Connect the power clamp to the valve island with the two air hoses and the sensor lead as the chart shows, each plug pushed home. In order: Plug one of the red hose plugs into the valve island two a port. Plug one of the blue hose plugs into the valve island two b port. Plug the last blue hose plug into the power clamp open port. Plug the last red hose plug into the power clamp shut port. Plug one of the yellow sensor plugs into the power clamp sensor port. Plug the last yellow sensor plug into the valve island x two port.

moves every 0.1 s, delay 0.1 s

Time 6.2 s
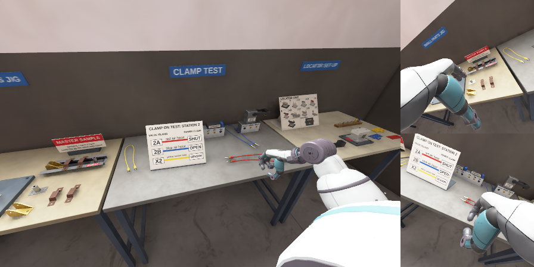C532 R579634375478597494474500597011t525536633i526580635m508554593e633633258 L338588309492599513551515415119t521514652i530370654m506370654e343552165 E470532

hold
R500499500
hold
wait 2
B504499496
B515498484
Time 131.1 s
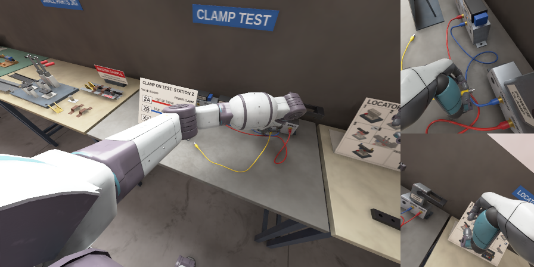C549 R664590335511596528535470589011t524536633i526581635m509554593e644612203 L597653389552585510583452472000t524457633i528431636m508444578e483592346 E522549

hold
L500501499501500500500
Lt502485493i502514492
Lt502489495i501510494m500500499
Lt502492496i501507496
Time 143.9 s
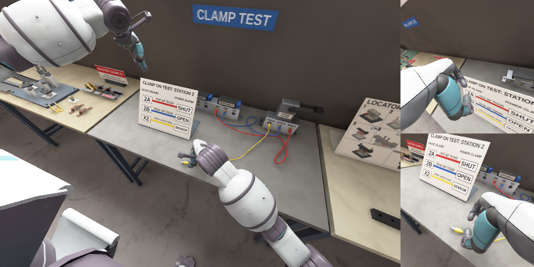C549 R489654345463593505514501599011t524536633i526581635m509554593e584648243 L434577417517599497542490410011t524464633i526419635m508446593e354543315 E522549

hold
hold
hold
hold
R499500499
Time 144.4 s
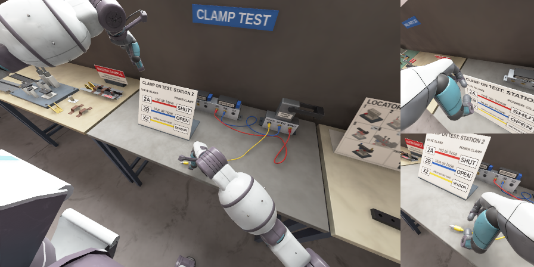C549 R489657345463593505515500599011t524536633i526581635m509554593e584649241 L432576416517599497542490410011t524464633i526419635m508446593e352542314 E522549

hold
hold
hold
R500499500
hold
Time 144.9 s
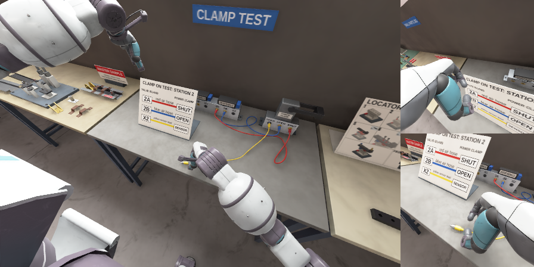C549 R489657345463593505515500599011t524536633i526581635m509554593e584649241 L432576416517599497542490410011t524464633i526419635m508446593e352542314 E522549

R497503500
R492511501500501500500
R487517502500502500500
R485518502500502499500
R487516502501502499500
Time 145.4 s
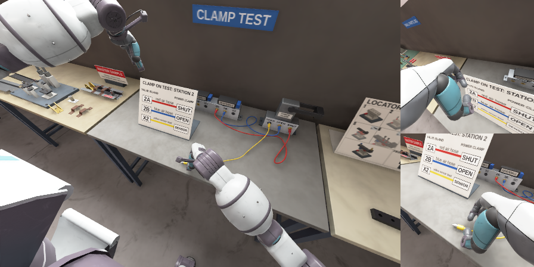C549 R486660345463593506516500599011t524536633i526581635m509554593e581650241 L432576416517599497542490410011t524464633i526419635m508446593e352542314 E522549

R491516502
R495513501
R498509500
R500505500 L500500500
hold
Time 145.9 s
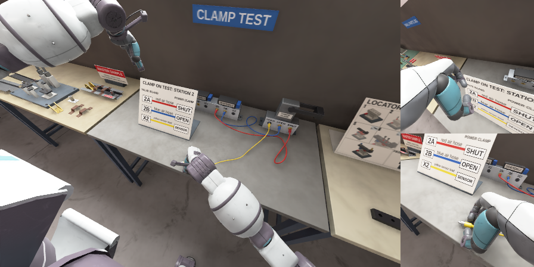C549 R482667346464593507518500598011t524536633i526581635m509554593e577652239 L432576416517599497542490410011t524464633i526419635m508446593e352542314 E522549

R500503500t500499501
Rt500500501i500499500
Rt500502499i500497499m500500497
Rt500504499i501496499m500499496
Rm500499496
Rt500502500m500500496
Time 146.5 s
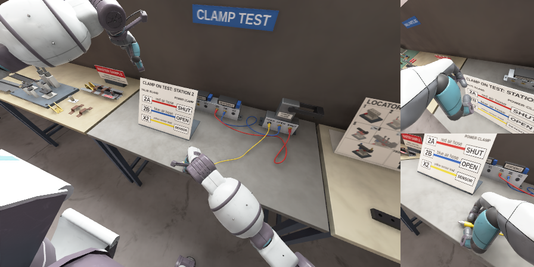C549 R482667346464593507518500598008t525538632i526578634m509554590e577652239 L432576416517599497542490410011t524464633i526419635m508446593e352542314 E522549

Rt500505499i501495498m500500496
Rt501511496i502489495m500500496
Rt501516493i502485493m500500496
Rt501514495i502488495m500500496
Rt501511497i502490497m500500496
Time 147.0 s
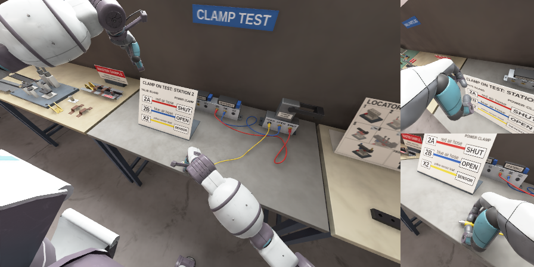C549 R482668346464593507518500598000t525544630i527572632m509554584e577652239 L432576416517599497542490410011t524464633i526419635m508446593e352542314 E522549

Rt501511496i502490496m500501497
Rt501512494i502488494
Rt501514493i502486493m500502499
Rm500501499
R500500500t502516492i503484492
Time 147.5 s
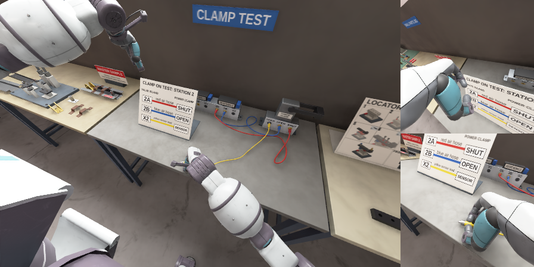C549 R482667346464593507518499598000t525545631i527572633m509555579e577652239 L432576416517599497542490410011t524464633i526419635m508446593e352542314 E522549

R500498500
R500495500
R500490500t501513494i502488494m500500499e502498506
R500485500t501509496i502491496m500501498
R500480500t501506497i501494497
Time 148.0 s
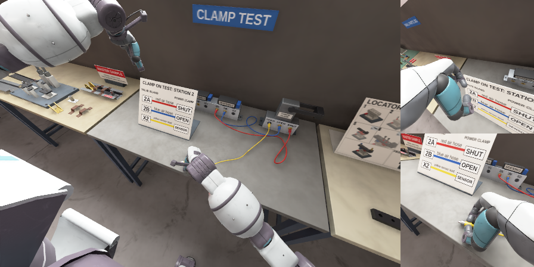C549 R482665346464593507518500598000t525545632i527572634m509556579e577652239 L432576416517599497542490410011t524464633i526419635m508446593e352542314 E522549

R499476501m500501500
R499480501m500500501
R500490500499500500500
hold
hold
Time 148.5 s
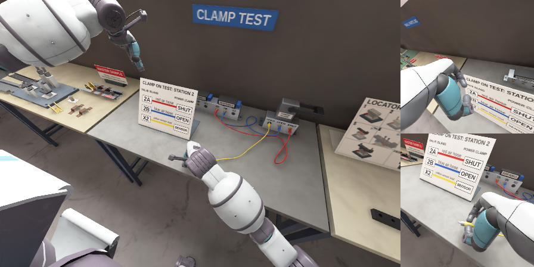C549 R482656346464593507518500598000t525545632i527572634m509557578e576651243 L432576416517599497542490410011t524464633i526419635m508446593e352542314 E522549

hold
R506493510500501500500
R512485521e505492517
R519477532500502500500t501508497i501493497e507487526
R523475537499503500500t501507497i501494497e506486529
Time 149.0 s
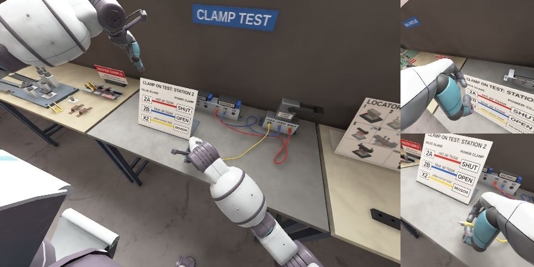C549 R485652352464593507519500598000t525545632i527572634m509556578e577649247 L432576416517599497542490410011t524464633i526419635m508446593e352542314 E522549

R527474540498504500500e504486530
R529476541498506500500e503485529
R531479541498508500500e502485527
R533484540498510500500t501508497i501493497e501486525
R535489540497512500500t501507497i501494497e499487523
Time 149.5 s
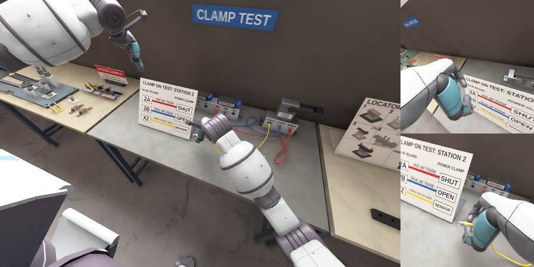C549 R499641372464593507529504596000t525545632i527572634m509556578e579642262 L432576416517599497542490410011t524464633i526419635m508446593e352542314 E522549

R537492541497514500500t501509496i502492496e497487522
R537494541497516501500t501511495i502490495e507481525
R538498539496517501500t501512494i502488494e513477526
R539499539496518501500t502514493i502487493e508479525
R539499538496519501500t502516492i503485491e497483522
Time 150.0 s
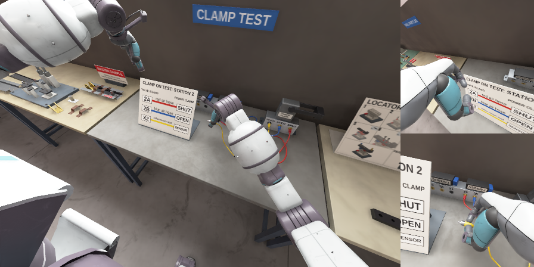C549 R518638393465593510552511584000t524545632i527572635m509556578e581633274 L432576416517599497542490410011t524464633i526419635m508446593e352542314 E522549

R537502535495522502500t502517491i503484490e490486521
R535503533495524503500t503518491i504483490
R529506527495525503500
R524507521496526503500
R519508514496526504500e486491514
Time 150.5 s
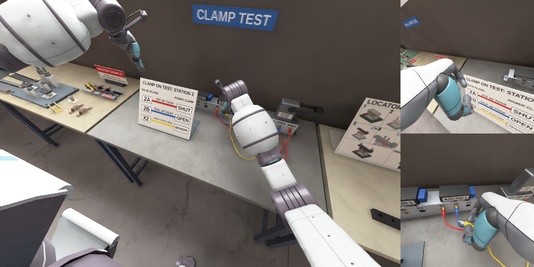C549 R535639410464592515580522556000t524546632i527572635m509556578e576625285 L432576416517599497542490410011t524464633i526419635m508446593e352542314 E522549

R515508509496526504500e495488513
R511509504497526504500e498489511
R507510501497526505500e501490509
R505511498497525506500e504491508
R503510496498525506500e501493506
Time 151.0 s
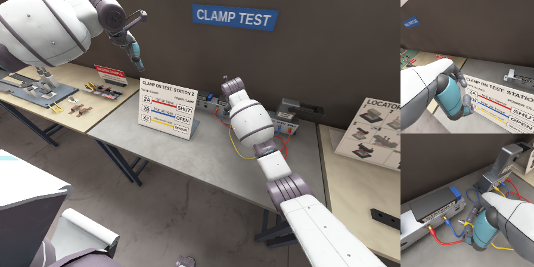C549 R541644414464590526593533514000t524546632i527572635m509556578e572620291 L432576416517599497542490410011t524464633i526419635m508446593e352542314 E522549

R502512495498525507500e499496503
R501512495499525507500e502495503
R502514496500525506500e502496503
R503515498500523506500e500497502
R504519503500517505500e500496503
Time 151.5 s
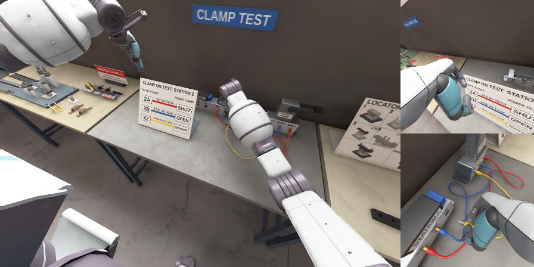C549 R543650413469586541586544473000t524546632i527572635m509556578e573618293 L432576416517599497542490410011t524464633i526419635m508446593e352542314 E522549

R504520507500511503500e499496504
R504515505
R501506502500502501500
Rt503516492i503484491
Rt502512494i502487493m500500499
